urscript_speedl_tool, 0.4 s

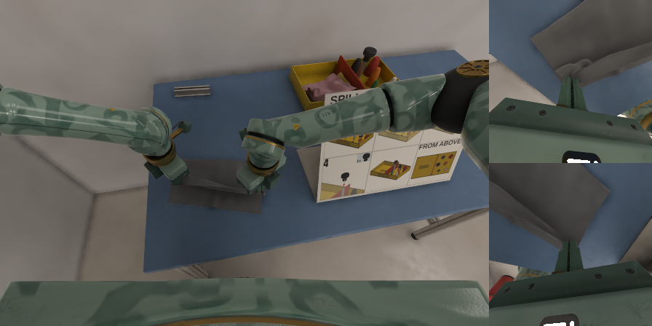R 38 529 264, -1 100 3, 76 -1 65, 2. L -184 533 293, 2 100 4, 70 2 -71, 2. Base. Head 0 57. Camera 595, 0 84 54, 100 0 0

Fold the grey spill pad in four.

speedl(in_tool([-0.013, -0.014, 0.058, 0.04, -0.07, 0.01]), a=5) # right
rq_move(255) # right
speedl(in_tool([-0.013, 0.012, 0.050, -0.04, -0.09, 0.03]), a=5) # left
rq_move(251) # left
set_base([0.000, 0.000, 0.000])
set_head([0.00, 0.00])
